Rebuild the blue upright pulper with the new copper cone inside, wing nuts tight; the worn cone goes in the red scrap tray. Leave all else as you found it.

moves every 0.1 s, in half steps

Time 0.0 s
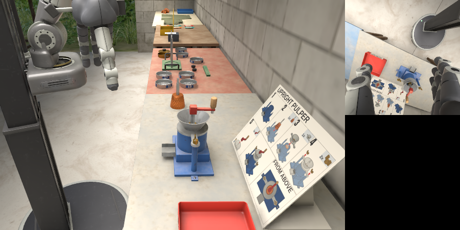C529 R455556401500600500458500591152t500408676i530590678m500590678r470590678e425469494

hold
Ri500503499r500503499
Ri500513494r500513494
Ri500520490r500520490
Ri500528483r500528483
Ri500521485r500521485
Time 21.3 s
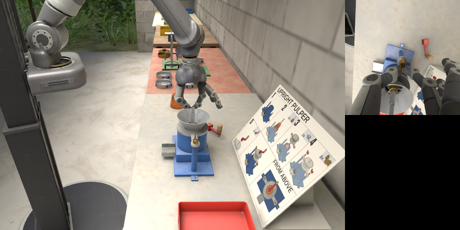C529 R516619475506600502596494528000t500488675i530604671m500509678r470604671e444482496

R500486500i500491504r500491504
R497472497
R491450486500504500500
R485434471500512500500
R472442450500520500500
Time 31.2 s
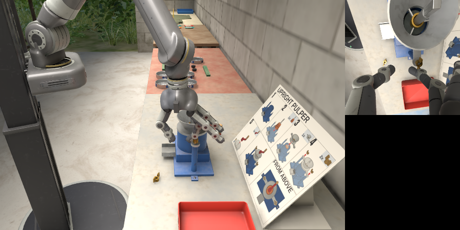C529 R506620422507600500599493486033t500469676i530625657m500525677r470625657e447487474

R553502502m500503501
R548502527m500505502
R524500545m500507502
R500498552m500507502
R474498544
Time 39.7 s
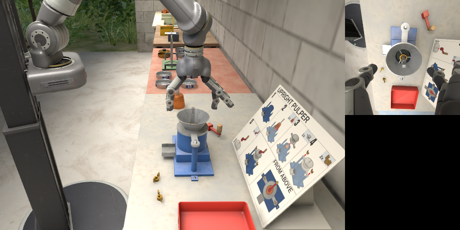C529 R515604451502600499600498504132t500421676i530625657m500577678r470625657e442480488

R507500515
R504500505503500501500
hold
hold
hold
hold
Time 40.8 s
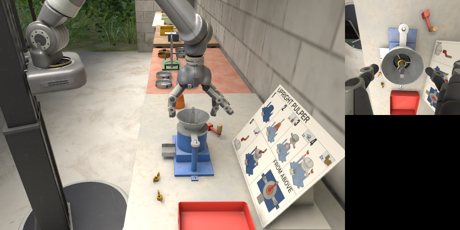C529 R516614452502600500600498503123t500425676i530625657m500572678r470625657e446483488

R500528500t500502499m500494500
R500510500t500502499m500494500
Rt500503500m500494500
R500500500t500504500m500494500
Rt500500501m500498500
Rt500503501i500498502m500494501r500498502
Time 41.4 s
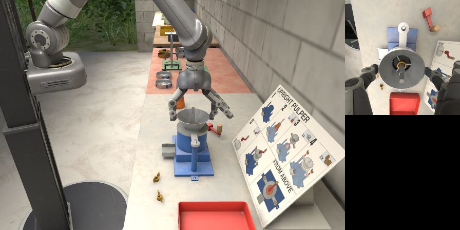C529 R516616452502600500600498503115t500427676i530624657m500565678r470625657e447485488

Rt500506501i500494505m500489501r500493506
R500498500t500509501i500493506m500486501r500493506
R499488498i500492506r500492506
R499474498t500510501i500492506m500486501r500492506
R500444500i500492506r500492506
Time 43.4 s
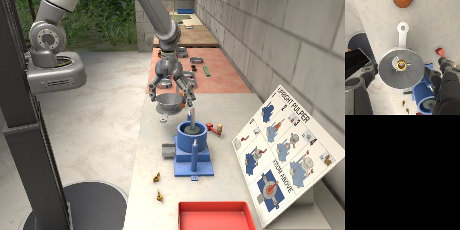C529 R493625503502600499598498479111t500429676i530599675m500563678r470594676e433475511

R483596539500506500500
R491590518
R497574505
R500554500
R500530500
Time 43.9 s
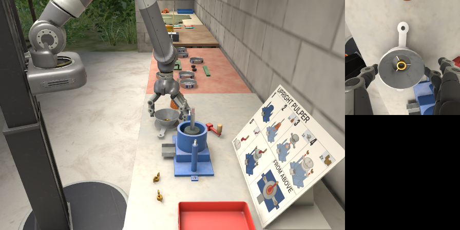C529 R491646507502600499597498477111t500429676i530599675m500563678r470594676e447487515

R500514500t500506501i500499500m500489501
R502504499t500502500m500496500
Rt500499500i500501500m500501500
R499500498t500498500i500501500m500502500
Rt500497501m500503500
Rt500496501m500504500
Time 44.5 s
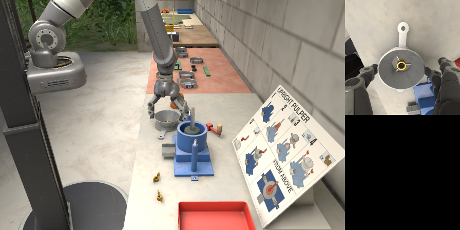C529 R491647507502600499597498477116t500427676i530599675m500566678r470594676e449489514

Rt500491500i500512492m500512500r500514493
Ri500519488r500517491
Rt500496499i500519487r500521488
R500498500t500501500i500514490r500515490
R500488500t500501500r500512491
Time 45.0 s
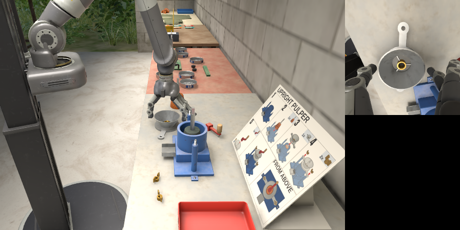C529 R491647507502600499597498477134t500420676i530618663m500577678r470616664e449489514

R500474500i500507494m500496500r500509493
R503444491t500508499m500488500
R510416478500498500500t500511499m500488500
R521400452500494500500t500510500m500488500
R532396429500490500500t500507500m500488500
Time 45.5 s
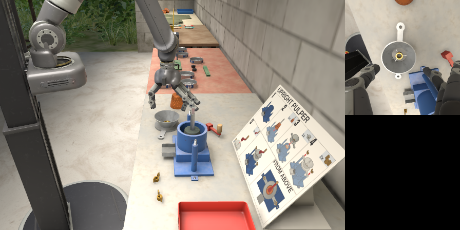C529 R494630501503600500598497479112t500429676i530624657m500565678r470625657e438478511

R541394410500488500500t500506500m500488500
R546396398499486498500t500507500m500488500
R546402393499486498500t500508500m500488500
R547412395500486500500t500509500m500488500
R548442397498488501500t500510500m500488500
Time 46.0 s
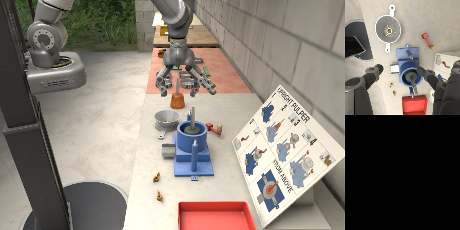C529 R506602474504600501600496492085t500438676i530625657m500546678r470625657e429471497

R546470400497488499500t500510500m500488500
R540490412499488498500t500509500m500488500
R532498427499490498500t500509500m500488500
R520500456t500511500m500490500e522516489
R509500481499498498500t500512500m500495500
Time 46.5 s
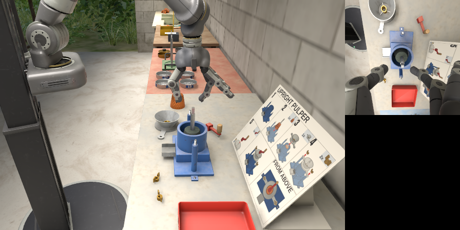C529 R515598453505600501600495502054t500452676i530625657m500529678r470625657e437476489

R505500494t500512500m500497500
Rt500512500
Rt500513500
R500500500t500502499m500496499
Rt500503499i500497502m500492498r500497502
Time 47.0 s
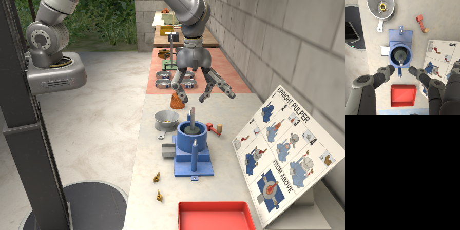C529 R516598452506600500600494502035t500468676i530625657m500525678r470625657e437476489

Ri500500499m500499500r500500499
Rt500505499i500500499m500498499r500499500
Rt500502500i500503498m500504501r500502498
hold
R500508500t500501500i500499501m500498500r500500501
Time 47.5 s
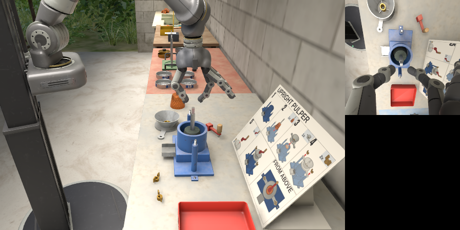C529 R516598452506600500600494502031t500470675i530625656m500524678r470624657e437476489

R500520500t500502501i500499501m500498501r500501500
R500538500499498503500t500504501m500496501
R499550498t500504500m500496500
R500542500t500505500m500495500
R498526501t500505500m500494500
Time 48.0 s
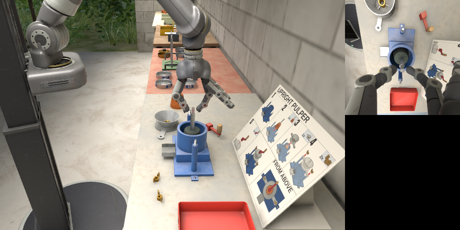C529 R516608452504600500600496503022t500474676i530625657m500519678r470625657e442480488

R498510501t500505500m500495500
R500504500t500505500m500495500
Rt500505500m500494500
Rt500505500m500495500
Rt500505500m500499500
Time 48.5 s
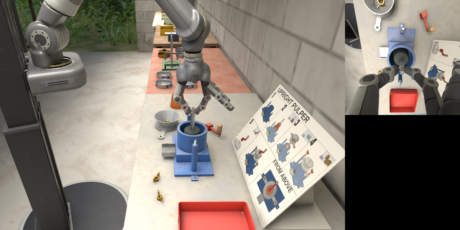C529 R516609452505600500600495503009t500481676i530625657m500512679r470625657e443481488

Rt500505500m500500499
Rt500501500m500496499
Rt500508496i500497502m500482492r500498502
Rt500516492i500494505m500470485r500494505
Rt500522489i500493506m500463479r500491508
Ri500492506m500465479r500492507
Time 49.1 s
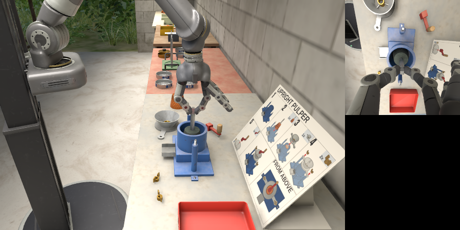C529 R516609452505600500600495503003t500484675i530620661m500510678r470620662e443481488

Ri500492506r500492506
Ri500492506m500465480r500492506
Ri500492505
Ri500492505r500498501
R498496501i500492505
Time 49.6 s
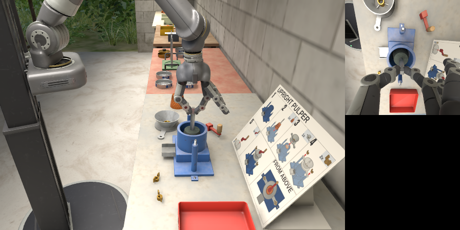C529 R516609452505600500600495503003t500484675i530607670m500510678r470608670e443481488

Ri500492505
Ri500493504r500497502
Ri500496502r500495503
hold
Ri500498500r500498501
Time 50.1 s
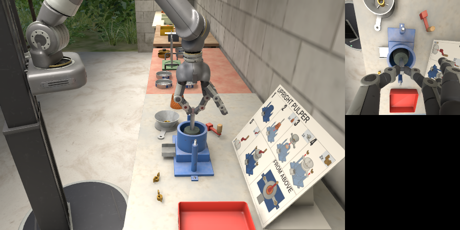C529 R516609452505600500600495503003t500484675i530599675m500510678r470604672e443481488

R498490501r500498501
R500478500i500497501r500498501
R500452500
R500422500
R499398498r500498501
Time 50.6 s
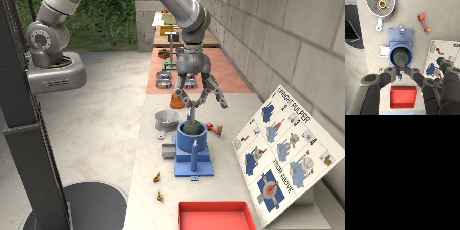C529 R516600452505600500600495503003t500484675i530595676m500510678r470602674e438477489

R498394494
R502414485
R504446474501498502500
R507474456
R509490441500496500500
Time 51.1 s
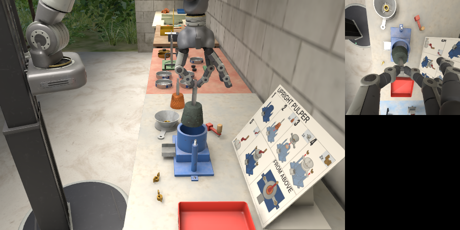C529 R517581446505600500600495504003t500484675i530595676m500510678r470600674e433474487

R510496424500494500500
R513496408500494500500
R515496395500494500500
R516496390500494500500
R516496388499492498500
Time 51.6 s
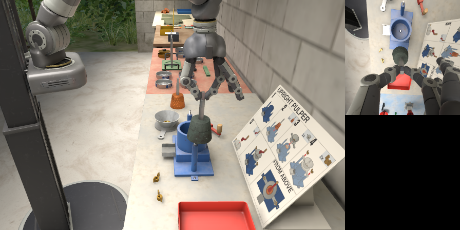C529 R521581420504600501599496510003t500484675i530595676m500510678r470600674e442482475

R515496386497492499500
R516498388498492501500
R515504393500494500500
R514518403499494498500
R511540415497494499500
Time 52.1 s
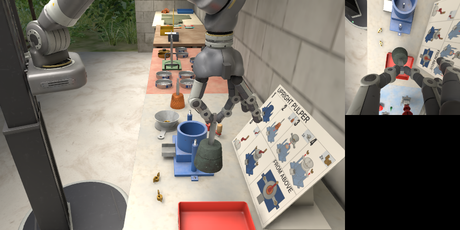C529 R525584390504600501598496517003t500484675i530595676m500510678r470600674e450499455

R510564432497496499500
R509584449
R506594467497498499500
R503598482
R503588495
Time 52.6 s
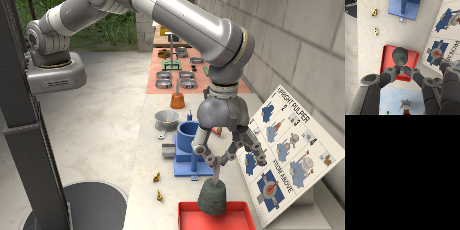C529 R527608376504600501598496520003t500484675i530595676m500510678r470600674e455517444

R502570499499500498500
R503560510
R507560515
R506564519t500512496m500483493
R506554519t500501500m500500501
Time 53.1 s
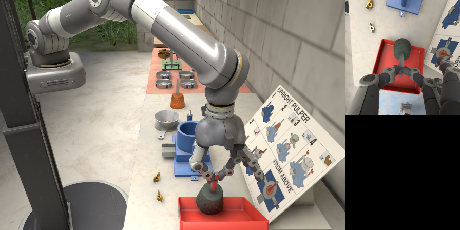C529 R527617375505600500598495520003t500482675i530595676m500508676r470600674e456521442

Rt500499500m500502501
R499504503t500499499m500503500
Rt500498499m500504500
Rt500494499i500508496m500512500r500505497
Rt500492500i500519490m500512501r500512492
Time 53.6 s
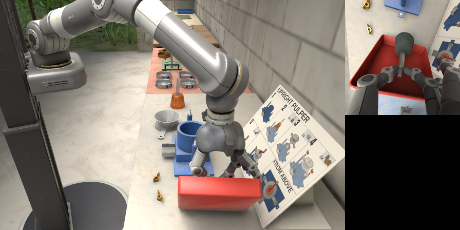C529 R527621376505600501598495520014t500477676i530596675m500514677r470602673e457522442

Rt500492500i500520488r500517488
Rt500498500i500516489r500515489
Rt500502500i500510492r500512491
Ri500509493
Ri500506495m500501500r500504497
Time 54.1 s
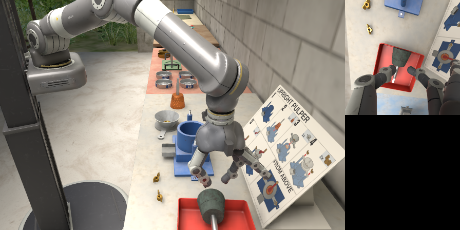C529 R527621376505600501598495520027t500473676i530621660m500523678r470623658e457522442

hold
Ri500501499
Ri500503497r500501499
R500498500
R500490500
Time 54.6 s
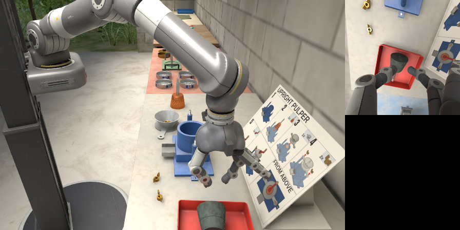C529 R527621376505600501598495520026t500474676i530622659m500523678r470623658e457522442

R501478502t500498500m500502500r500502498
R499460509
R496446522
R493456546e496444541
R491480572500498500500
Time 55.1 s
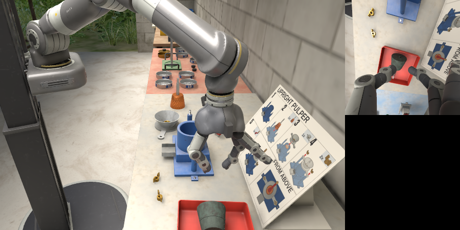C529 R526611382505600501598495520030t500472676i530622659m500525678r470623659e455512447

R490494595
R487498607r500503497
R484498610
R484500610
R486500611501498502500
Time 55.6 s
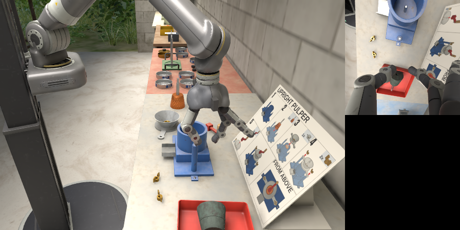C529 R523610410505600500598495521030t500472676i530622659m500525678r470622659e452494465

R486500611
R486498611
R486500609
R486500609
R486500611
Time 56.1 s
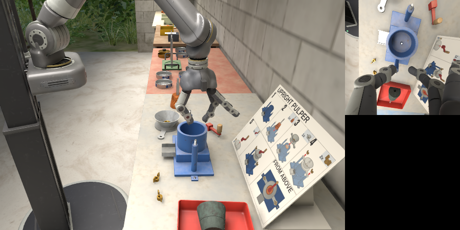C529 R519610441505600500598495521030t500472676i530622659m500525678r470622659e446484482

R486500611502498499500
R484500612
R484500610501498502500
R486500611e481486554
R486500611e481488554
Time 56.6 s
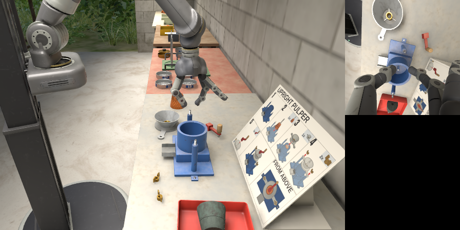C529 R515610472505600500597495523030t500472676i530622659m500525678r470622659e439478496

R486500609
R486500609502498499500
R486500611
R484500612
R484500612
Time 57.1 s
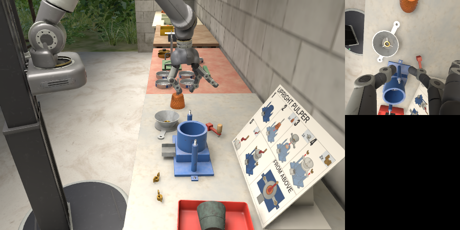C529 R511610503505600501597495523030t500472676i530622659m500525678r470622659e434475508

R486500611500498500500
R486500609
R486500609
R486500611
R486500609
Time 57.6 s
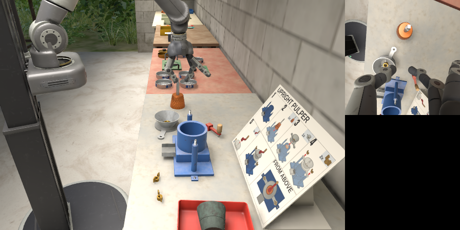C529 R507610534505600500597495524030t500472676i530622659m500525678r470622659e430476521

R485500607503498501500
R487500594
R490500576
R494500548
R497500524
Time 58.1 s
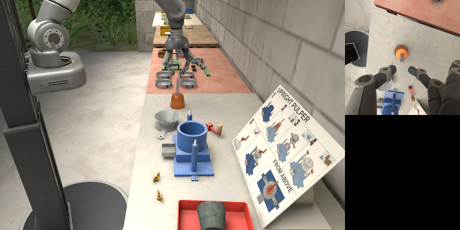C529 R503610557505600501597495525030t500472676i530622659m500525678r470622659e428479530

hold
R501500502
hold
hold
R500498500
hold
